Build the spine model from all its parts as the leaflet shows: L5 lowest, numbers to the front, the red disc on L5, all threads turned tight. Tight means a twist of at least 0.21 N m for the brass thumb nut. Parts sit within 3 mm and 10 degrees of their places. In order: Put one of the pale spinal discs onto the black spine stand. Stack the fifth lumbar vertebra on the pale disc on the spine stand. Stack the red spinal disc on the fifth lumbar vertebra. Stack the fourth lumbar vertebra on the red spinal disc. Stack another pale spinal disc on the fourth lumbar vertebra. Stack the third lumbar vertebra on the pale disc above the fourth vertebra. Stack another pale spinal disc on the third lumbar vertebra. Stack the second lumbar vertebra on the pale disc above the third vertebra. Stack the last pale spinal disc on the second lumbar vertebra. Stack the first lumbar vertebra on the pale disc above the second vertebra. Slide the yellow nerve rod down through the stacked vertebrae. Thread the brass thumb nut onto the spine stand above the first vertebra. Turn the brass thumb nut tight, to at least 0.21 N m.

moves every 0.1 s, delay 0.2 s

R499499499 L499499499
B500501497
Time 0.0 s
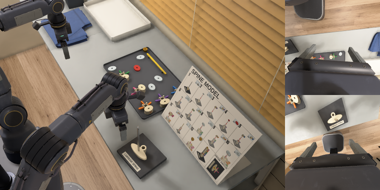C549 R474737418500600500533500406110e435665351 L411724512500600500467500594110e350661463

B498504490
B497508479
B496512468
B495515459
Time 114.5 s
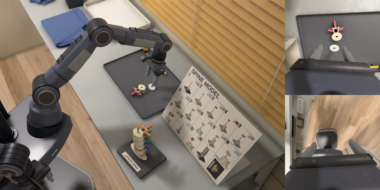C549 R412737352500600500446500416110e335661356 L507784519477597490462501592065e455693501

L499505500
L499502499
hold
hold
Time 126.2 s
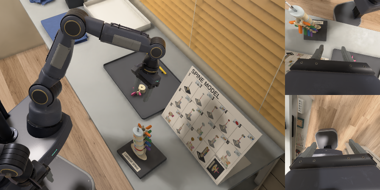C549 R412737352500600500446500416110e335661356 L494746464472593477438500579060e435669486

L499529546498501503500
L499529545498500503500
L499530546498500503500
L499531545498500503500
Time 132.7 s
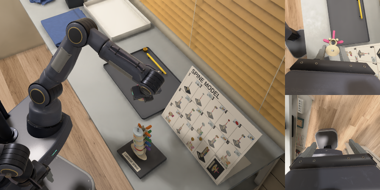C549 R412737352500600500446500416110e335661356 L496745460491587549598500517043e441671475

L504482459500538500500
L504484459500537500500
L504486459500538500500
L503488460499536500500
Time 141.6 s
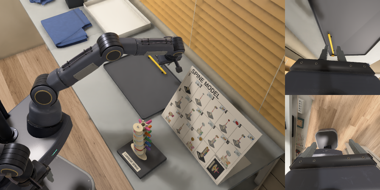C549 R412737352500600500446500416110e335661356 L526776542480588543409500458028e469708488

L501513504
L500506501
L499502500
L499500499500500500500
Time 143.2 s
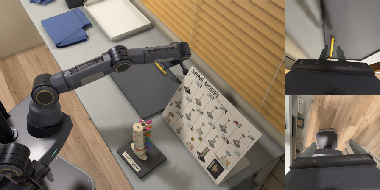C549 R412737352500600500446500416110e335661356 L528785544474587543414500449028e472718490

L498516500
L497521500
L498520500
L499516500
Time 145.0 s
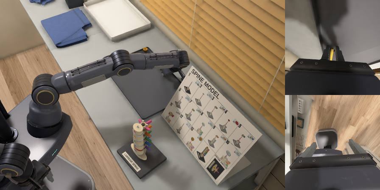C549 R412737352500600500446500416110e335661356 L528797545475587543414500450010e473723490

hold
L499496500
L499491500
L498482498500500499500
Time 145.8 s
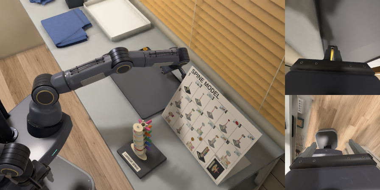C549 R412737352500600500446500416110e335661356 L528791544475587543414500450009e472718490

L484453472492502496500
L484453471491502495500
L484454470491503495500
L484454469490503496500
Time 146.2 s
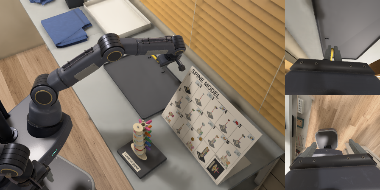C549 R412737352500600500446500416110e335661356 L522770533482592534412500452009e460692486

L484455468490502496500
L484456468490502496500
L485456468490503495500
L485455466489503495500
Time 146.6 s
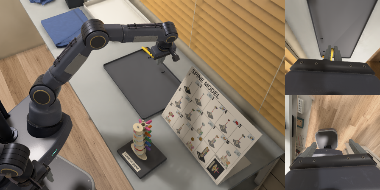C549 R412737352500600500446500416110e335661356 L516753522489597522411500455009e450680485

L485456465489503495500
L485457465489503495500
L486457463488503495500
L486459462487503495500
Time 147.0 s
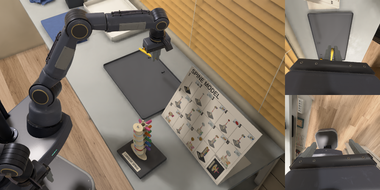C549 R412737352500600500446500416110e335661356 L509733506498600506408501460009e432668486

L486459459486504495500
L486461459486504495500
L487462458485504495500
L488462454484504495500
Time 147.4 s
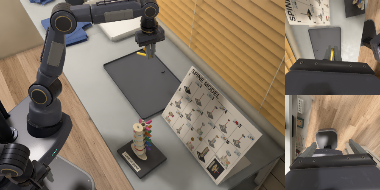C549 R412737352500600500446500416110e335661356 L504716490506599487407501464009e422664488

L488464453483504495500
L489467450482505494500
L490471449482505494500
L492474445480505494500
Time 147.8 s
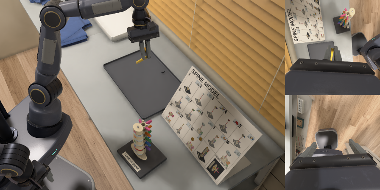C549 R412737352500600500446500416110e335661356 L500702473511594467405500469009e416662490

L493477443478505495500
L495483442477506495500
L498490444477506495500
L499496448479505495500
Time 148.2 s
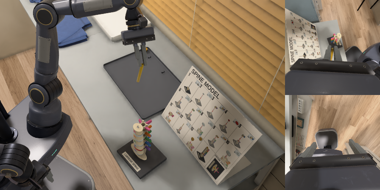C549 R412737352500600500446500416110e335661356 L496690447514577438403500477009e411661492

L501500456482504496500
L501501469487503497500
L500501481491502498500
L499500490495500499500
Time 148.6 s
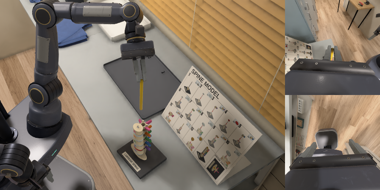C549 R412737352500600500446500416110e335661356 L496689426513556418401500485009e412662491

L499500496498500500500
hold
L500500500
hold
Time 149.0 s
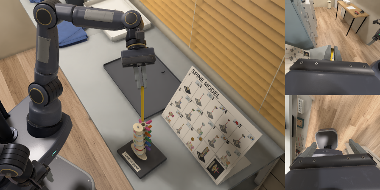C549 R411737352500600500446500416110e335661356 L496689422512550414401500486009e413662491

hold
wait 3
L498500500
hold
hold
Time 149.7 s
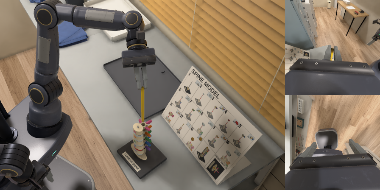C549 R412737352500600500446500416110e335661356 L496689422512550415401500486009e413662491

hold
L499501501
L500502501
L500504501
L499506500
L498509500
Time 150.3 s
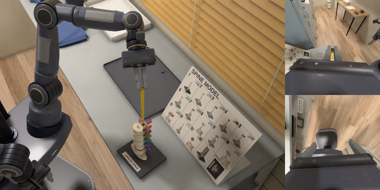C549 R412737352500600500446500416110e335661356 L497690422512550415401500486009e413662491

L498510501
L499509501
L499506500
L499504500
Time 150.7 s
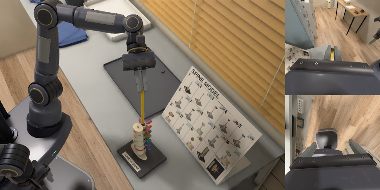C549 R412737352500600500446500416110e335661356 L496694422512550414401500486009e413662491

L499501501500500500500
hold
hold
hold
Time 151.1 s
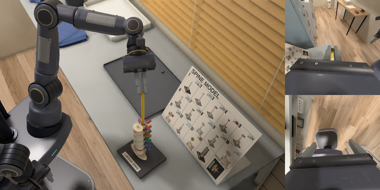C549 R412737352500600500446500416110e335661356 L497696423512550414401500486009e413662491

L499504500
L499510500
L499519500
L499526500
L498531500
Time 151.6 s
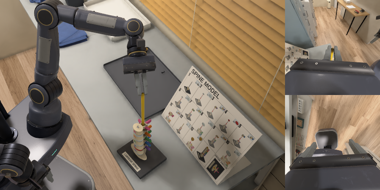C549 R412737352500600500446500416110e335661356 L497699422512550414401500486009e414662491

L499533501
L499534501
L499534500
L499534500
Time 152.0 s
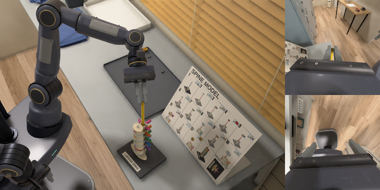C549 R412737352500600500446500416110e335661356 L497712422512550414401500486009e416662490

L498533500
L499529500
L499524501
L499517501
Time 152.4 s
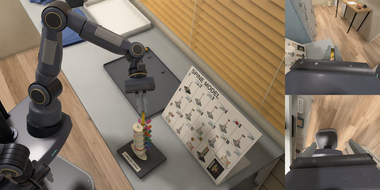C549 R412737352500600500446500416110e335661356 L497727422512550414401500486009e421663488

L498512500
L498510500
L499510501
L500509501
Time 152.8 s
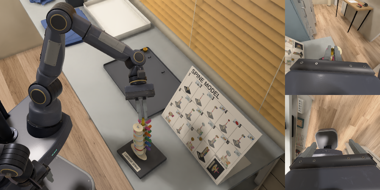C549 R412737352500600500446500416110e335661356 L496734422512550414401500486009e424664487

L499507500500500500510
L499504500500500500508
hold
hold
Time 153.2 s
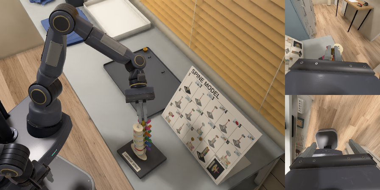C549 R412737352500600500446500416110e335661356 L497738422512550414401500486009e426665487

hold
hold
hold
hold
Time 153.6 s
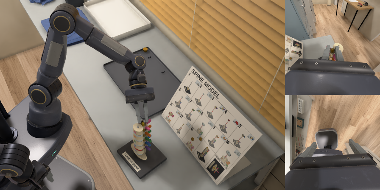C549 R412737352500600500446500416110e335661356 L497738422512550414401500486017e426665487

hold
L498497505
L497494511
L496490521501500500500
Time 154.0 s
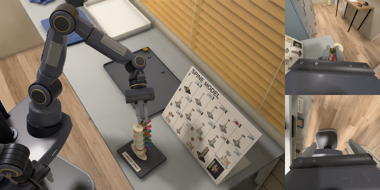C549 R412737352500600500446500416110e335661356 L497738422512550414401500486017e426665487

L496488530502499500524
L498490540504498500500
L500496547506497501500
L502503552509496502500
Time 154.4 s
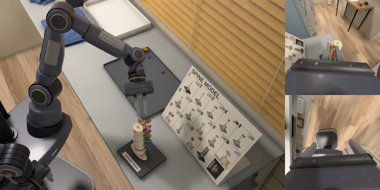C549 R412737352500600500446500416110e335661356 L496735431513551415401500485017e422664489

L503508555511495502500
L504511557512495502500
L504513557512495503500
L504515557512495503500
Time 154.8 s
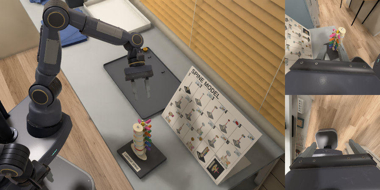C549 R412737352500600500446500416110e335661356 L497736455517563424402500478041e418663491

L504516556512495503500
L503516556512494504500
L503517557512494504500
L503518556511495504500
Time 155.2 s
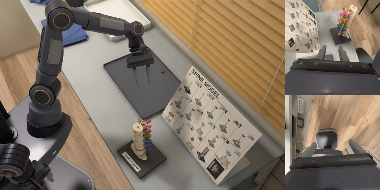C549 R412737352500600500446500416110e335661356 L499741476519574435404500472041e421664491

L503519555511495504500
L503520556512495504500
L503519554511495504500
L503520555511494504500e521516510
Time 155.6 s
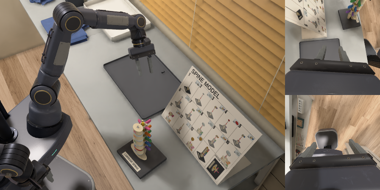C549 R412737352500600500446500416110e335661356 L501750503518586452407500464041e431669493

L502521556511494504500
L502521553511495504500
L502521553511495505500
L502522554511495505500
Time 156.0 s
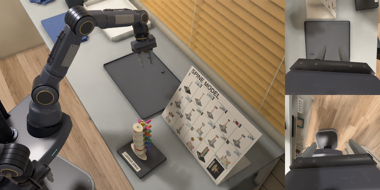C549 R412737352500600500446500416110e335661356 L503758523516592465410500457041e438675496

L502522554510495505500
L502523554510495505500
L502522552510495505500
L501522550510495505500
